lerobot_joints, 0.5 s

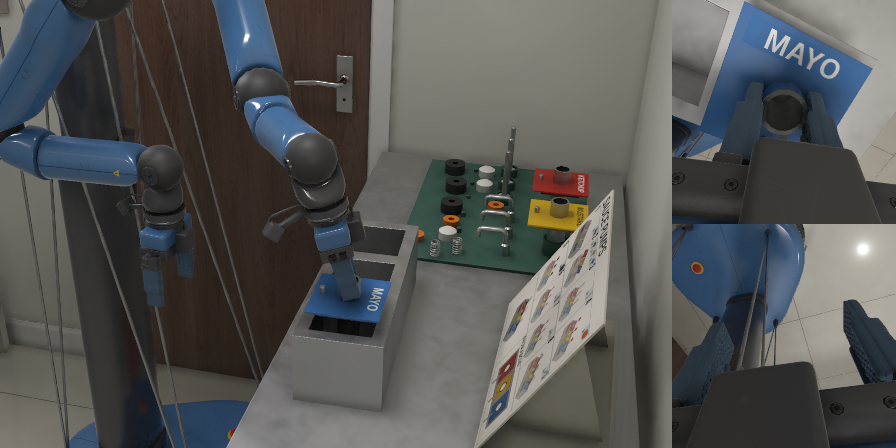R joints -1 -46 140 0 -93 1, 163 -214 92, 0 0 -100, -1 -100 0, 94. L joints -53 46 54 -15 -96 73, 501 -241 183, 24 10 -97, 38 -92 0, 35. Torso joints 786. Base. Camera 892 -1373 925, -30 83 -47, 94 35 1
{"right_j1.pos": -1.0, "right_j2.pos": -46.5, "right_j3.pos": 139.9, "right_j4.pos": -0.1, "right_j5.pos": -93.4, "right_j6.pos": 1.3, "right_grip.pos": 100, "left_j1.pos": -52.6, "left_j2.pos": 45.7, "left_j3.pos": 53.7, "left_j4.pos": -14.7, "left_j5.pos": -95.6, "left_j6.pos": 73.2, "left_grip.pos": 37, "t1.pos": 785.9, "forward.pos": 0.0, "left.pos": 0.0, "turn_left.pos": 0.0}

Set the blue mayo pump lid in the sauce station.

{"right_j1.pos": -1.0, "right_j2.pos": -46.5, "right_j3.pos": 139.9, "right_j4.pos": -0.1, "right_j5.pos": -93.3, "right_j6.pos": 1.2, "right_grip.pos": 100, "left_j1.pos": -52.7, "left_j2.pos": 45.8, "left_j3.pos": 51.6, "left_j4.pos": -14.6, "left_j5.pos": -93.5, "left_j6.pos": 73.9, "left_grip.pos": 0, "t1.pos": 785.9, "forward.pos": 0.0, "left.pos": 0.0, "turn_left.pos": 0.0}
